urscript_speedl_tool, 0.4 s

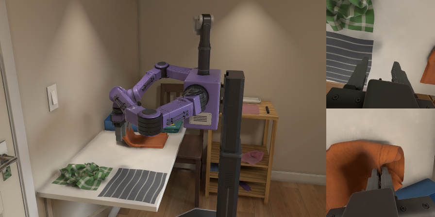R -211 650 1650, -22 97 5, -95 -23 21, 8. L -210 583 1364, 0 100 0, 21 0 98, 51. Base. Camera 1526, 0 31 95, 100 0 0

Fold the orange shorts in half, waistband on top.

speedl(in_tool([-0.001, -0.066, -0.043, -0.17, 0.01, -0.01]), a=5) # right
rq_move(237) # right
speedl(in_tool([0.000, 0.000, 0.000, 0.00, 0.00, 0.00]), a=5) # left
rq_move(117) # left
set_base([0.000, 0.000, 0.000])
